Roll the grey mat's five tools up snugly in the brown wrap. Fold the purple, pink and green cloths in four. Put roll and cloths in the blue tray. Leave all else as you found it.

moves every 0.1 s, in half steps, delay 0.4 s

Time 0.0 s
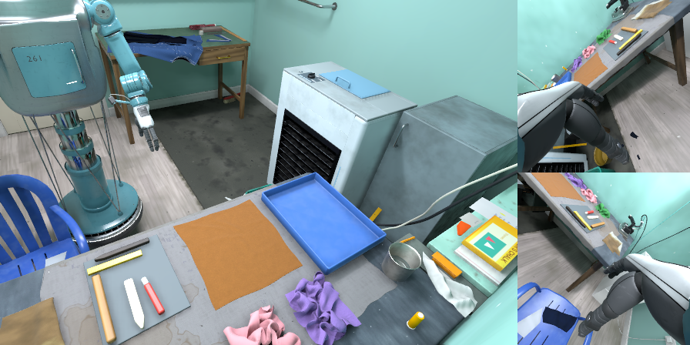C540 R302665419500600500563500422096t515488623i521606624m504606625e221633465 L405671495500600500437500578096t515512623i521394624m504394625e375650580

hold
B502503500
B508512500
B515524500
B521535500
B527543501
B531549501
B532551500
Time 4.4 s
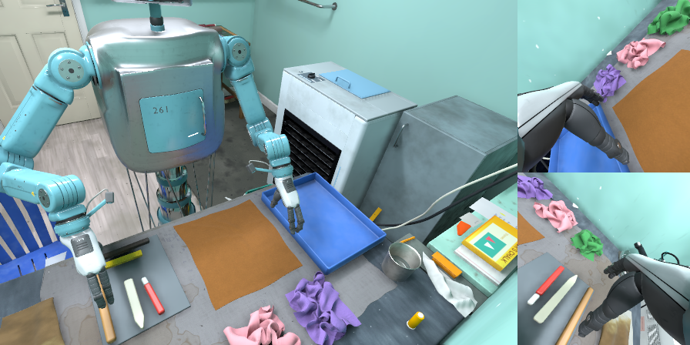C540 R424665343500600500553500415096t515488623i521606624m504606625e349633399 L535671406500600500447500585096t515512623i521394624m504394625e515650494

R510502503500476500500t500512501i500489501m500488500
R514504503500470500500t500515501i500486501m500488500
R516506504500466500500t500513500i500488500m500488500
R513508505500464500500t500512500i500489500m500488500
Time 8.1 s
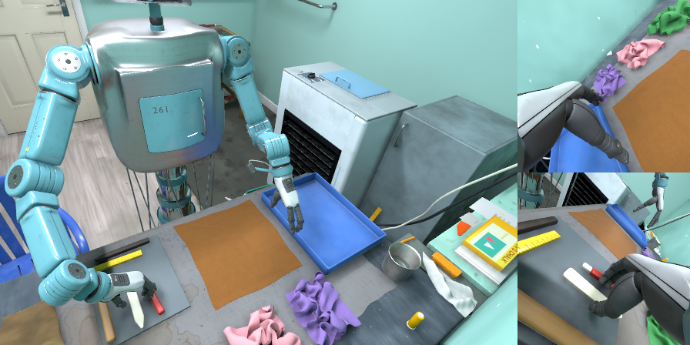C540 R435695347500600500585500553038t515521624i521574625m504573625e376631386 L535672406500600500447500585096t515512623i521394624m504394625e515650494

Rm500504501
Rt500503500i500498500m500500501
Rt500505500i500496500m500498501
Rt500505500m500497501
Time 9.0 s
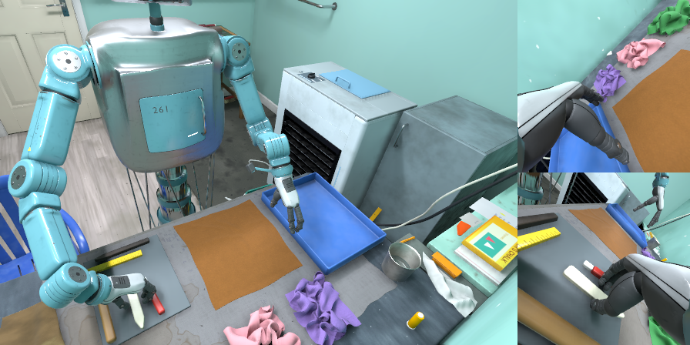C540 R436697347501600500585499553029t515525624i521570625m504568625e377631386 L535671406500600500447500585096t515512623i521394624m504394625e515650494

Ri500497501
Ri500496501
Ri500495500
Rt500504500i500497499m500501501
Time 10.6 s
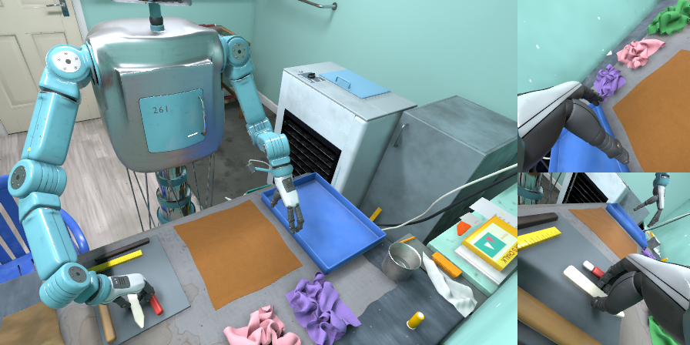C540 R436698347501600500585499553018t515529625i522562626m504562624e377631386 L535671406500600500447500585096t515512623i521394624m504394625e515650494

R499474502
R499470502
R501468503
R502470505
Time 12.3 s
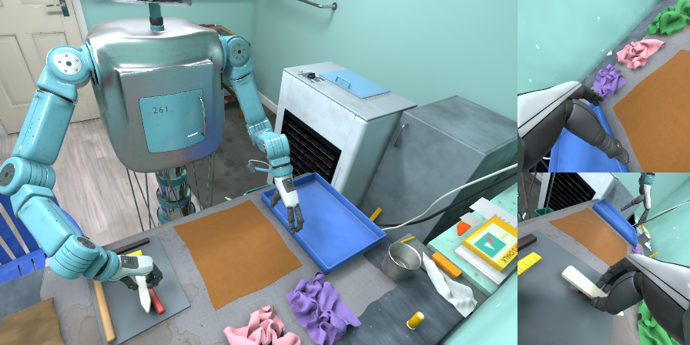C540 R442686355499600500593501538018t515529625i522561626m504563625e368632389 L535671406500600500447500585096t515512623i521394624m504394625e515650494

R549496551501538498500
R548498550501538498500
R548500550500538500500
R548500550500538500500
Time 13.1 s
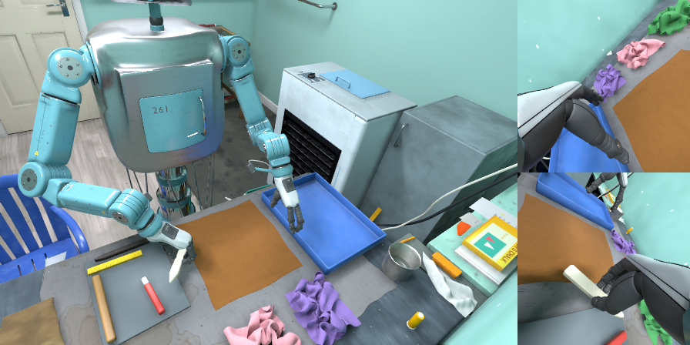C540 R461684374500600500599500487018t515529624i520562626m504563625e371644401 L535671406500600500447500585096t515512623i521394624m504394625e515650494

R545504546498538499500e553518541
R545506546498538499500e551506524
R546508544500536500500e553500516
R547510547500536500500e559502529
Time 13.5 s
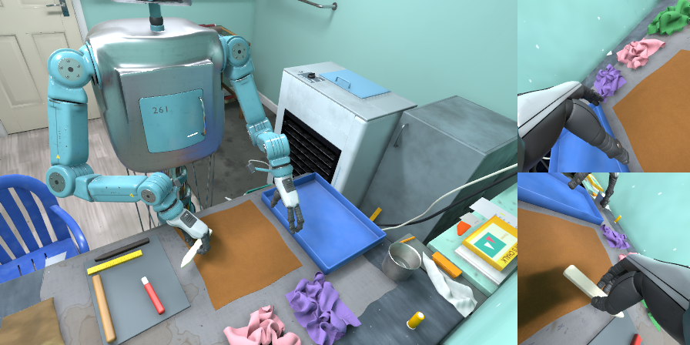C540 R472685386500600501590500457018t515529624i520562626m504563625e381651411 L535671406500600500447500585096t515512623i521394624m504394625e515650494

R547514547500538500500e566504546
R547516547500536500500e566500546
R544520543500532500500e560490527
R534524533500522500500e545486505
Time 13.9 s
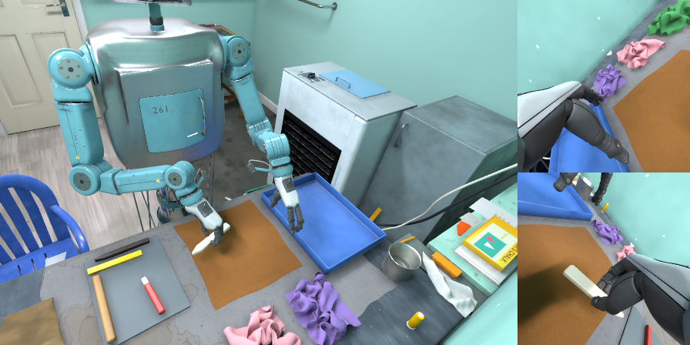C540 R480686394500600500577500436018t515529624i520562626m504563625e392653418 L535671406500600500447500585096t515512623i521394624m504394625e515650494

R525526521500514500500e531488494
R512528511t502520494m501494498e515492490
R504524505e504496489
R500524500e501496487
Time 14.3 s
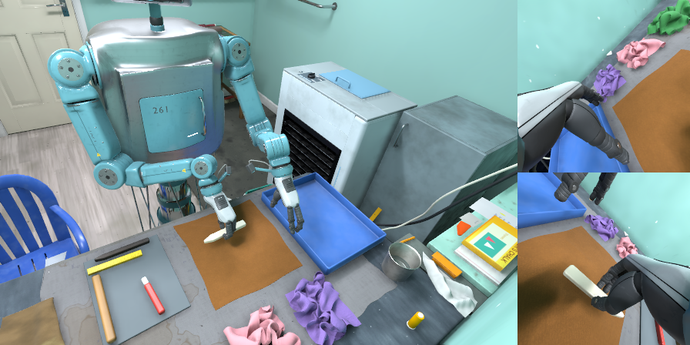C540 R491690405500600500555500417018t515529624i520562626m504563625e405653426 L535671406500600500447500585096t515512623i521394624m504394625e515650494

R500522500e501498489
R502514501e501498494
R500504500500500500500
hold
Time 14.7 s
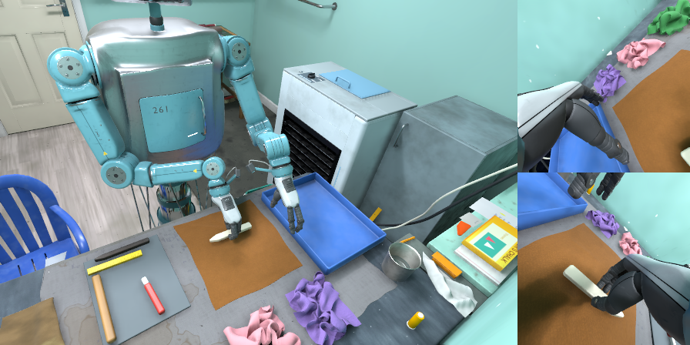C540 R495695408500600500550500413018t515529624i520562626m505563625e409651424 L535671406500600500447500585096t515512623i521394624m504394625e515650494

hold
Rt501515496i500490497m500496498
Rt500505499i500497499m500498499
Rt500499500i500501500m500501500
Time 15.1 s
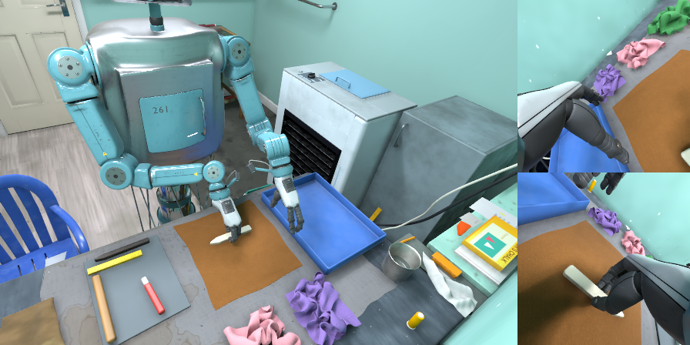C540 R495698408500600500550500413018t515529624i520562626m505563625e409650423 L535671406500600500447500585096t515512623i521394624m504394625e515650494

Rt500499500i500501500
Rt500499500i500502500m500502500
Rt500498500i500502500m500503500
Rt500495500i500507500m500506501
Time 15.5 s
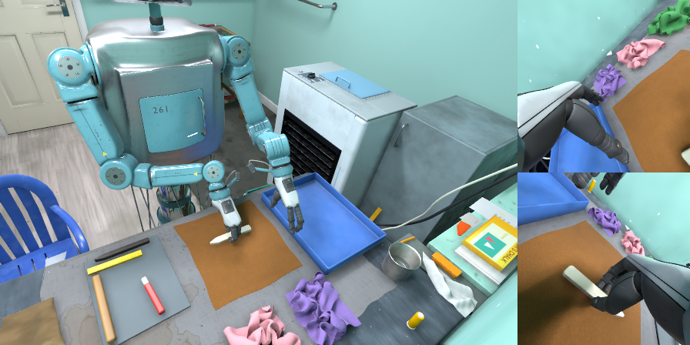C540 R495698408500600500550500413020t515528625i520563626m505563624e409650423 L535671406500600500447500585096t515512623i521394624m504394625e515650494

Rt500492500i500510500m500509501
hold
hold
hold
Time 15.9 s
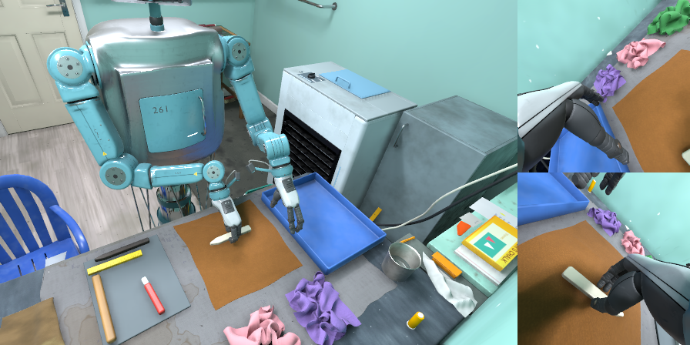C540 R495698408500600500550500413025t515526625i520565626m505566625e409650423 L535671406500600500447500585096t515512623i521394624m504394625e515650494

Rt501500500
hold
hold
hold
R500484500e502494485
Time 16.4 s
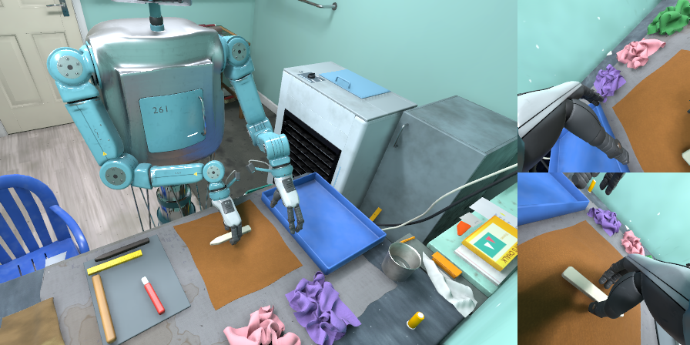C540 R495698408500600500550500413040t515519625i520575626m505574626e409650423 L535671406500600500447500585096t515512623i521394624m504394625e515650494

R497466496e502490471
R491458492500498500500e494492469
R481460485500494500500
R464466470500484500500
R448472457500474500500
R440480448500466500500
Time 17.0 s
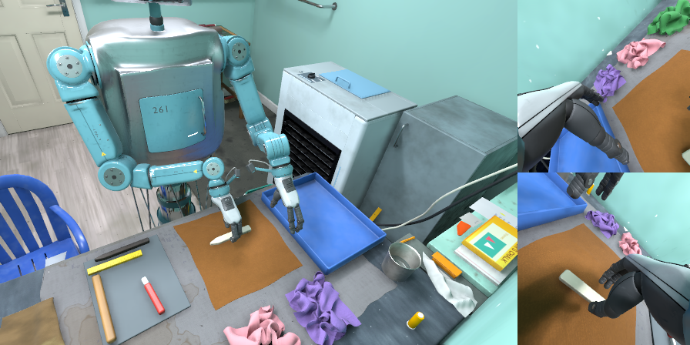C540 R495693408500600500550500413040t515519625i520575626m505574626e409649420 L535672406500600500447500585096t515512623i521394624m504394625e515650494

R440486448500464500500
R442490449502464501500
R443490450502464501500
R442492449500462500500
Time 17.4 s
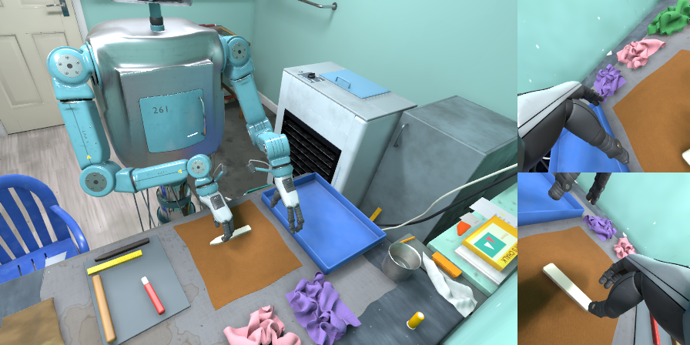C540 R486687401500600500562500421040t515519625i520575626m505574626e401649412 L535672406500600500447500585096t515512623i521394624m504394625e515650494

R442494449500462500500
R443496450500464500500
R443498450500464500500
R443498450500464500500
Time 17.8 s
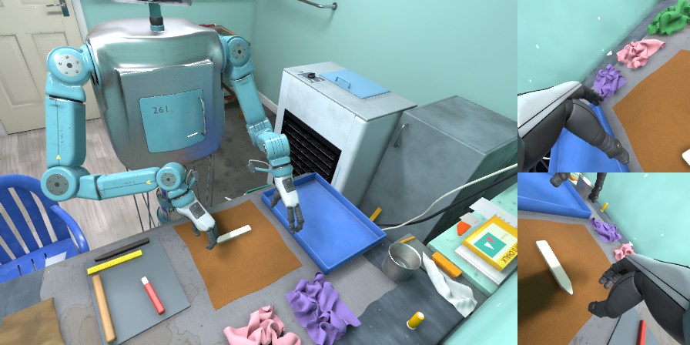C540 R474684390500600500581500441040t515519625i520575626m505574626e383644400 L535672406500600500447500585096t515512623i521394624m504394625e515650494

R442498449502464501500
R441498451502464501500
R441500451500464500500
R440502452500464500500
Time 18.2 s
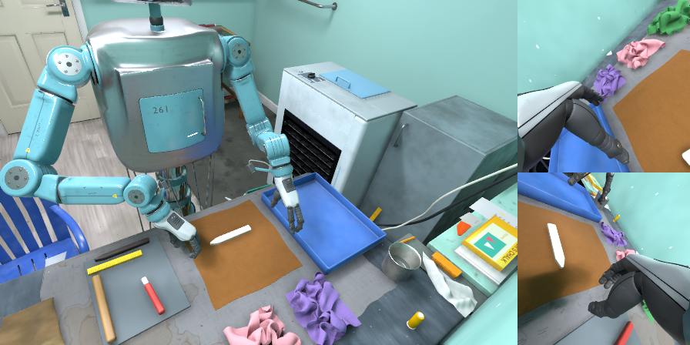C540 R463684381500600500592500462040t515519625i520575626m505574626e368635391 L535672406500600500447500585096t515512623i521394624m504394625e515650494

R440502452502464501500
R440504452502462501500
R440504452500462500500
R441506453500462500500
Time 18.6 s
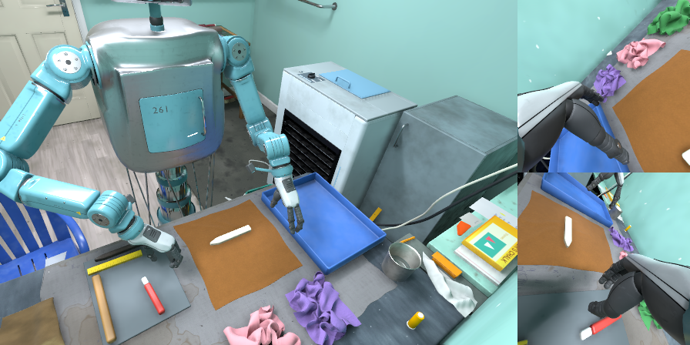C540 R449683369500600500600500490040t515519625i520575626m505574626e357624386 L535672406500600500447500585096t515512623i521394624m504394625e515650494

R441508453500462500500
R441510453500462500500
R441512453500464500500
R444516457500466500500
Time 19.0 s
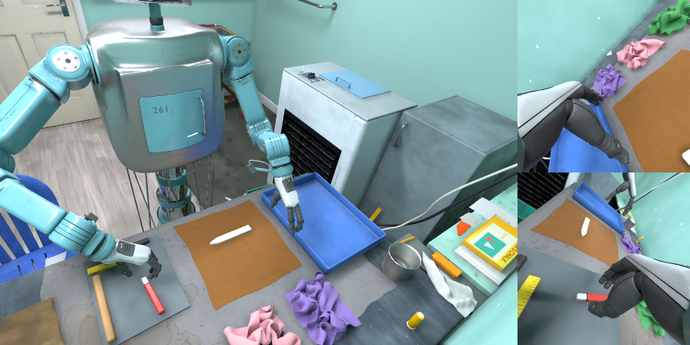C540 R436684359500600500599500517040t515519625i520575626m505574626e352617384 L535672406500600500447500585096t515512623i521394624m504394625e515650494

R450522463499470502500
R465526473499478502500
R479528484499488502500
R491528492
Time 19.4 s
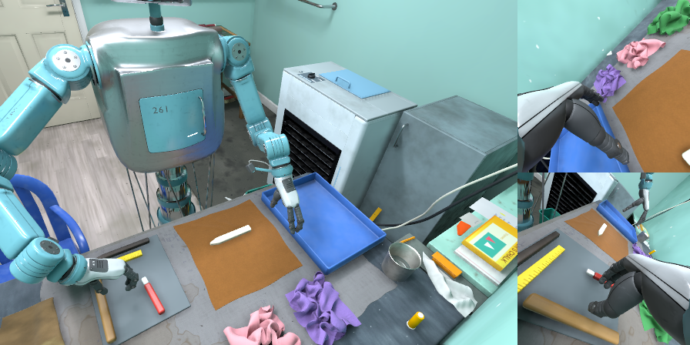C540 R423686349500600501591500542040t515519625i520575626m505574626e354617383 L535671406500600500447500585096t515512623i521394624m504394625e515650494

R495528497
R498528499
R500526500
R502516501
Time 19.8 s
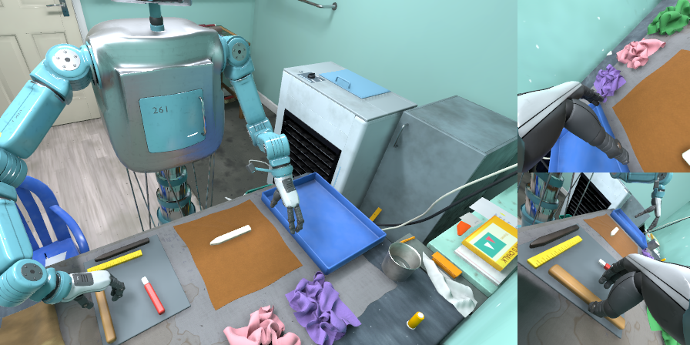C540 R417692344500600500584500554040t515519625i520575626m505574626e360619381 L535672406500600500447500585096t515512623i521394624m504394625e515650494

R500506500
hold
hold
Rt500504500i501495500m500497500
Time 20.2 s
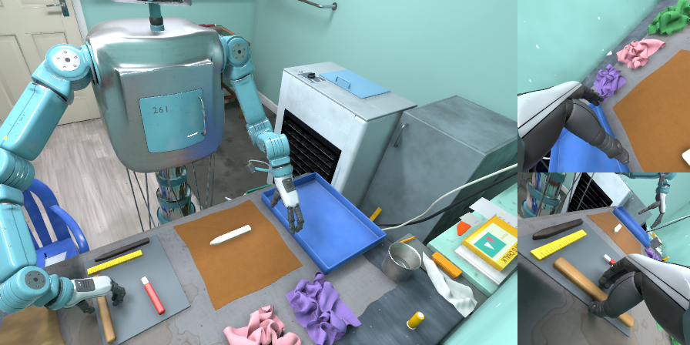C540 R416697344500600500584500554040t515519625i520575626m505574626e363621382 L535672406500600500447500585096t515512623i521394624m504394625e515650494

Rt500506500i501493500m500494500
Rt500506500i500493500
Rt500505500i500493500m500494500
Rt500505500i500493500m500494500
Rt500505500i500492500m500494500
Rt499505499i500492499m500494499
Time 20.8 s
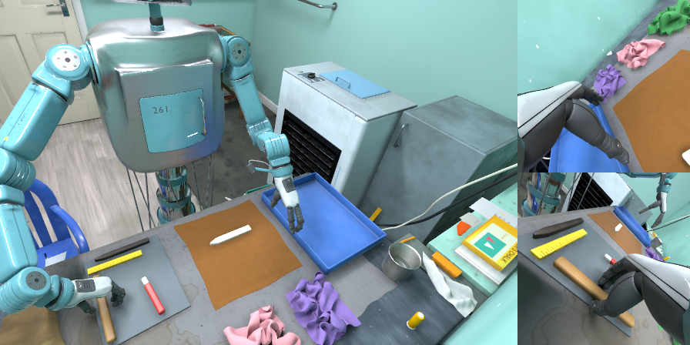C540 R416697344499600500584500554034t515522625i521571626m505571626e364621382 L535672406500600500447500585096t515512623i521394624m504394625e515650494

Rt499500499i500498499m499494499
Rt500505498i500494498m500499499
Rt501514497i499491497m500498499
Rt502522494i499487496m500496498
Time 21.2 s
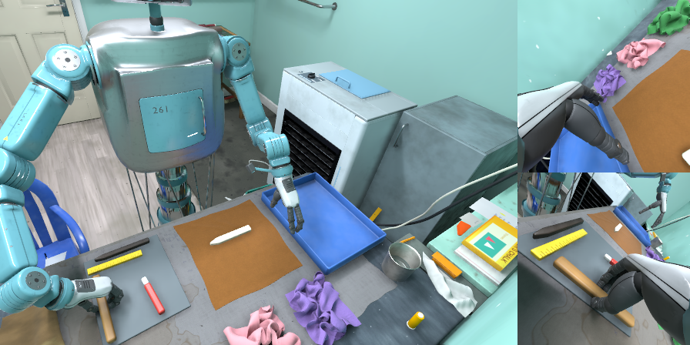C540 R416697344499600500584500554020t516528625i521563626m505564626e363621382 L535671406500600500447500585096t515512623i521394624m504394625e515650494

Rt503523493i499486495m500494497
Rt503521493
Ri499485494
hold
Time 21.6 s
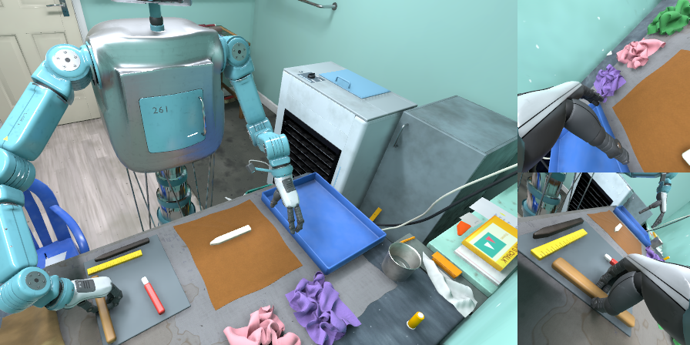C540 R416697344499600500584500554018t515528624i521560626m504562625e363621382 L535672406500600500447500585096t515512623i521394624m504394625e515650494

hold
R500482500
R502464501
R509456505500502500500
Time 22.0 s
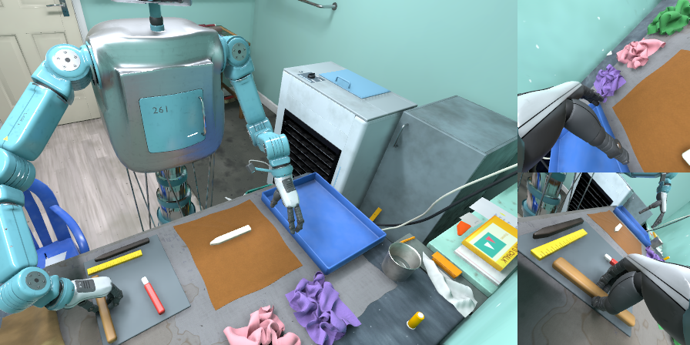C540 R416697344499600500584500554016t515529624i521560626m504562625e363621382 L535672406500600500447500585096t515512623i521394624m504394625e515650494

R520460514500506500500
R536466525500516500500e471484502
R550474537500528500500e469488506
R560482545501534498500e475494509
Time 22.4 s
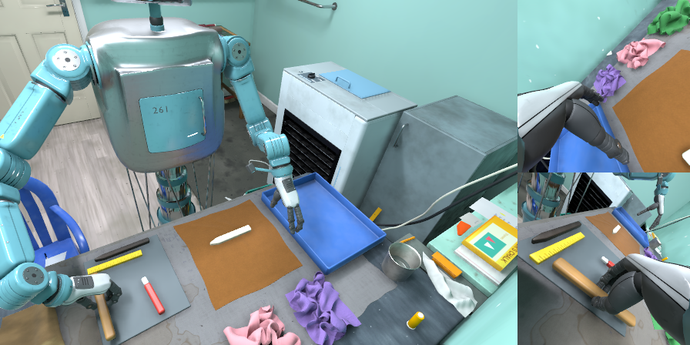C540 R417693344499600500584501554016t515529624i521560626m504562625e361620381 L535671406500600500447500585096t515512623i521394624m504394625e515650494

R561486546501536498500
R561488546500536500500
R561492546500536500500
R561494546501538498500
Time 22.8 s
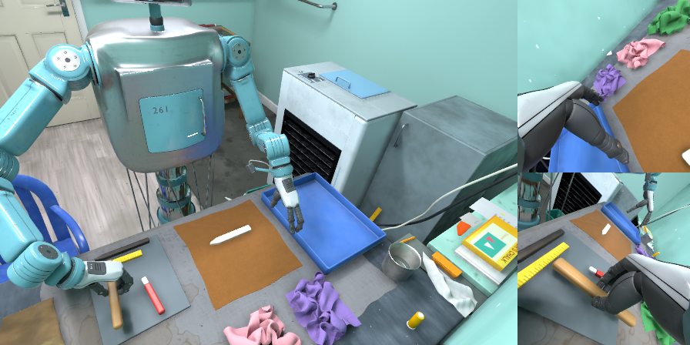C540 R425686350499600500591501541016t515529624i521560626m504562625e356617382 L535672406500600500447500585096t515512623i521394624m504394625e515650494

R560494548501538498500
R561494546501536498500
R561496546500536500500
R562498544500538500500
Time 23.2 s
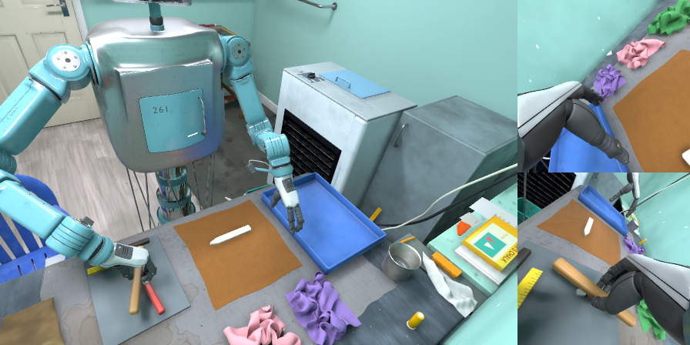C540 R438684359499600500599501516016t515529624i521560626m504562625e354617383 L535672406500600500447500585096t515512623i521394624m504394625e515650494

R562498544500538500500
R562500544501538498500
R561502543498536499500
R562502542498536499500
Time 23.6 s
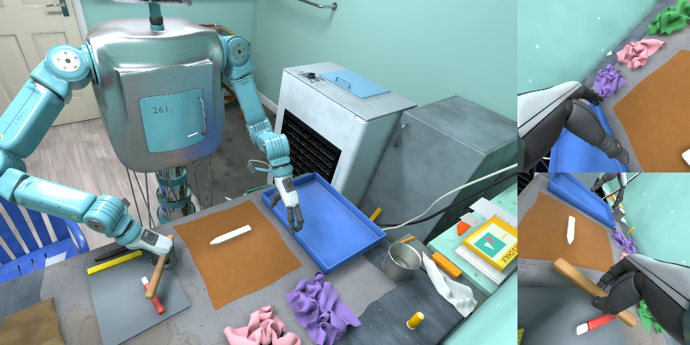C540 R451683369499600500599501490016t515529624i521560626m504562625e357621384 L535672406500600500447500585096t515512623i521394624m504394625e515650494

R561500543500538500500
R561502543500538500500
R561504543498536499500
R561506543498536499500
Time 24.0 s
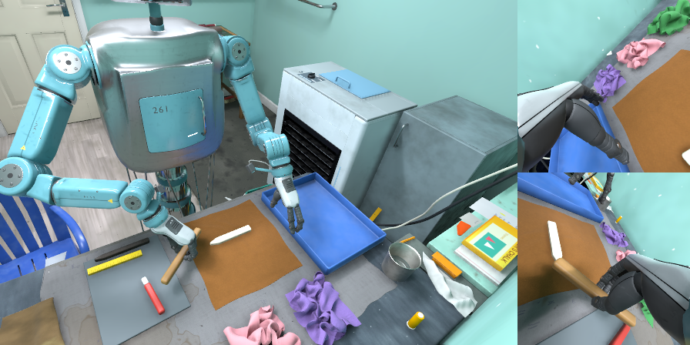C540 R463683377499600500594501466016t515529624i521560626m504562625e367631388 L535671406500600500447500585096t515512623i521394624m504394625e515650494

R561508543500536500500e581526543
R561510543500536500500e585520545
R561512543500536500500e584514550
R562516544500534500500
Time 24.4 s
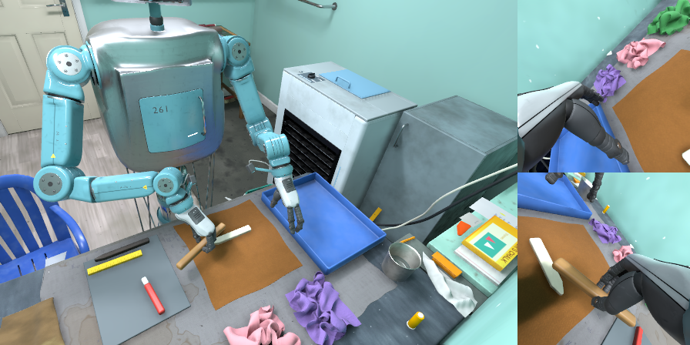C540 R477684388500600500580500440016t515529624i521560626m504562625e383641396 L535671406500600500447500585096t515512623i521394624m504394625e515650494

R559520542498530499500
R546524533498520499500e559494533
R531524522500512500500e539486508
R516524509e523488497
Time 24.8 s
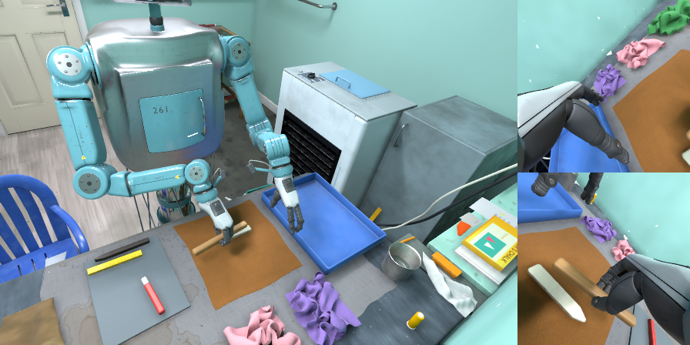C540 R490686397500600501561501421016t515529624i521560626m504562625e400646406 L535671406500600500447500585096t515512623i521394624m504394625e515650494

R507524504e507494495
R500516500e502498497
R500506500e499500497
hold
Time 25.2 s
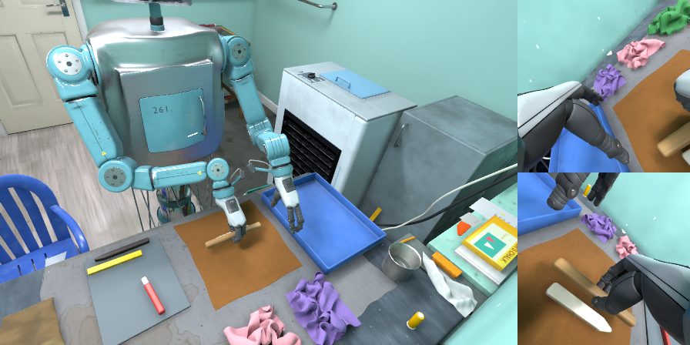C540 R498691403500600500550500413016t515529624i521560626m504562625e413645413 L535671406500600500447500585096t515512623i521394624m504394625e515650494

hold
R500504500
R499508502e501494494
R498512503e503492490
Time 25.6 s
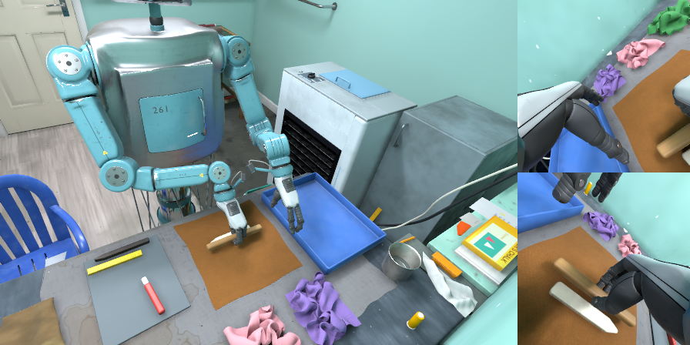C540 R499694403500600500549500413016t515529624i521560626m504561625e414644412 L535672406500600500447500585096t515512623i521394624m504394625e515650494

R499510502e503494490
R501508503e503498495
hold
R500500500
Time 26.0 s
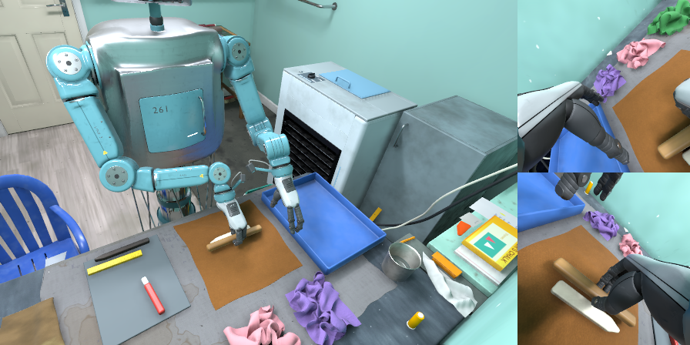C540 R499695403500600500550500413016t515529624i521560626m504561625e414644412 L535671406500600500447500585096t515512623i521394624m504394625e515650494

hold
Rt503520494i499486495m500495498
Rt502510498i500493498m500498499
Rt500499500i501500500m500501500
Ri500501500
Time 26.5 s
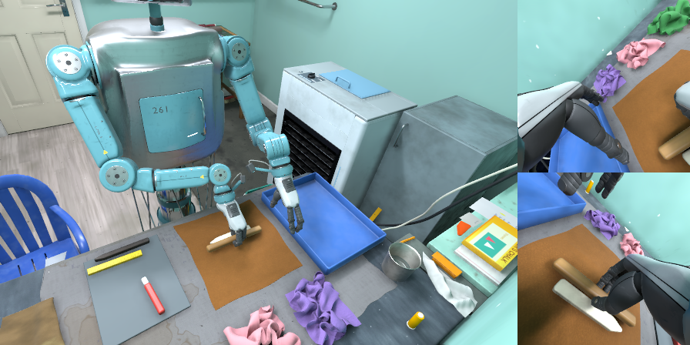C540 R499697404500600500550500413016t515529624i521560626m504562625e415643411 L535672406500600500447500585096t515512623i521394624m504394625e515650494

Rt500499500i500501500m500501500
Rt500498500i499502500m500502500
Rt500497500i500503500m500503500
Rt500494500i500508499m500505500
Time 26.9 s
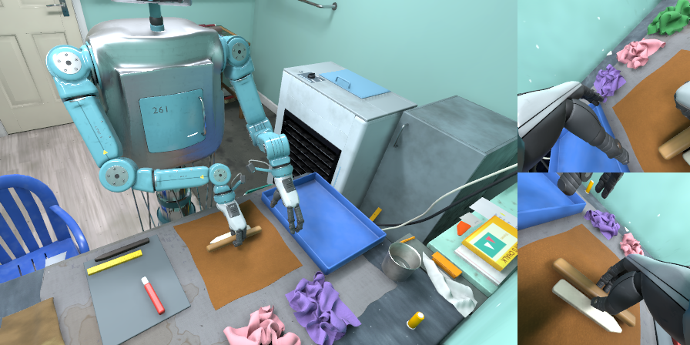C540 R499697404500600500550500413019t515528625i522562626m504563625e415643411 L535671406500600500447500585096t515512623i521394624m504394625e515650494

Ri500506499
Rt500495500m500503500
hold
hold
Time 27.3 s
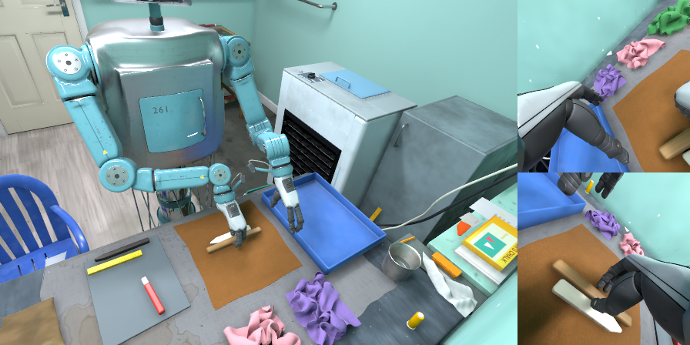C540 R499697404500600500550500413024t515526624i521565626m504565625e415643411 L535671406500600500447500585096t515512623i521394624m504394625e515650494

Rt501499500
Rt501500500
Rt501501500
Rt500501500
R500488500t500502500
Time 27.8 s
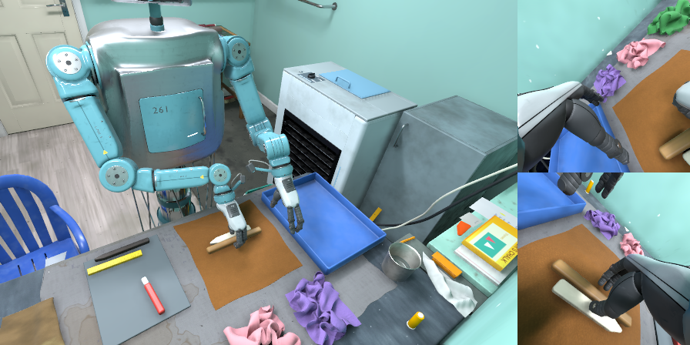C540 R499697404500600500550500413034t515521624i521570625m504569625e415643411 L535671406500600500447500585096t515512623i521394624m504394625e515650494

R498472499t500501500
R487462495t500505500i500497500m500497500
R470464492t500501500i500501500m501500500
R444472489t500506499i500497500m500498500
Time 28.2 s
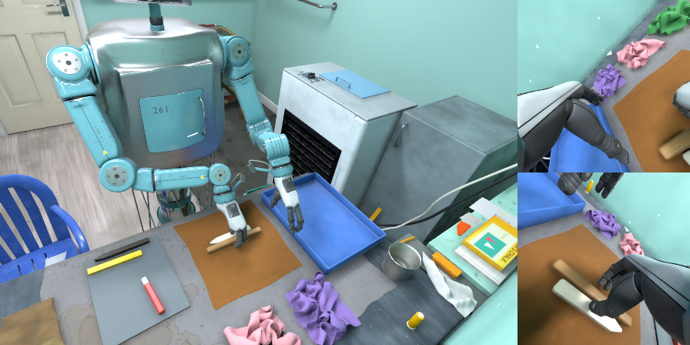C540 R499697404500600500550500413033t515521624i521570625m504569625e415643411 L535671406500600500447500585096t515512623i521394624m504394625e515650494

R420480487t499502500i500498500
R406486484500498500500t500505499e411506466
R400490483t501511498i500493499m500496499e405500465
R397494483499498502500t500501500i500499500m500499500
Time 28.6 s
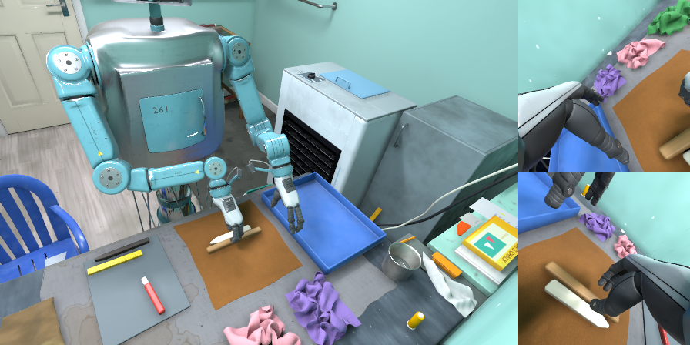C540 R495689403500600500550500413029t516524624i521569625m504568625e412643408 L535672406500600500447500585096t515512623i521394624m504394625e515650494

R395496482t500506499i500495499m500497499
R398496482t499494502i500503501m500502501
R398498482502498501500t499495501e395476482
R397502483e394466484
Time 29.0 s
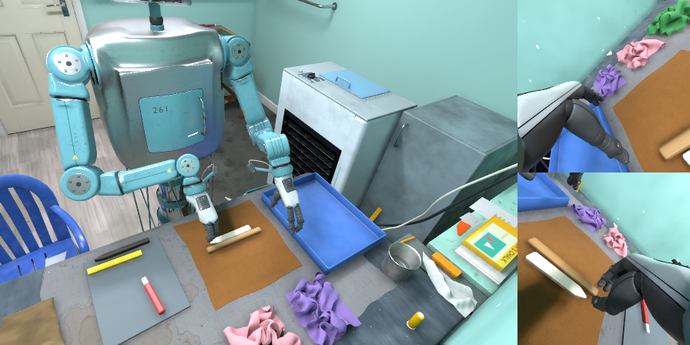C540 R475686399501600500551500414016t516533623i521563625m504565625e394644401 L535672406500600500447500585096t515512623i521394624m504394625e515650494

R397504483t500498500e393458490
R397504483500498500500e395450496
R397506483e397440499
R399510484e404434503
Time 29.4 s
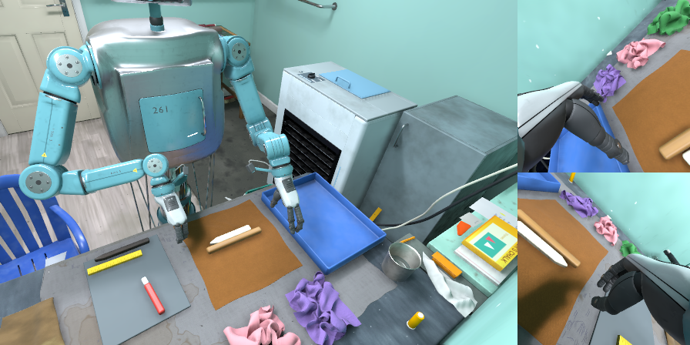C540 R453685396500600500552500414022t515529624i521565625m504566625e372642398 L535672406500600500447500585096t515512623i521394624m504394625e515650494

R403514484e414430506
R418516486
R439520486499498502500
R462524490
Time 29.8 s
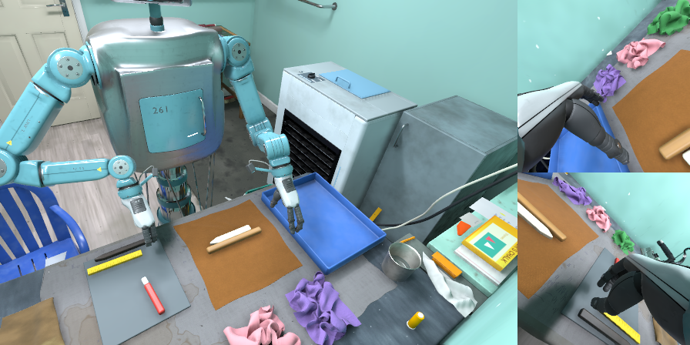C540 R431687392500600500553500415023t515528624i521566626m504567626e349631397 L535671406500600500447500585096t515512623i521394624m504394625e515650494

R481526494
R495520497
hold
R500502500
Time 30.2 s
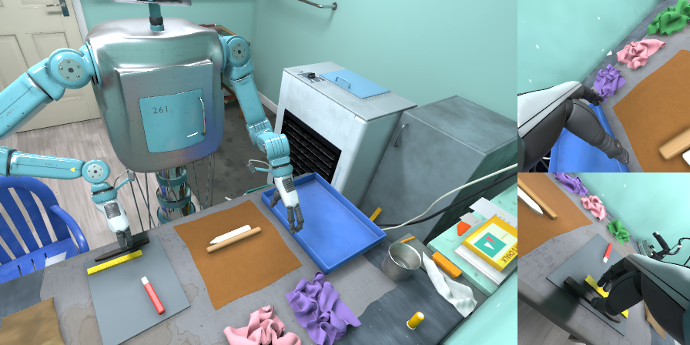C540 R415690389500600499553500415023t515528624i521566626m504567626e334618398 L535671406500600500447500585096t515512623i521394624m504394625e515650494

hold
hold
R500502500
R500508500
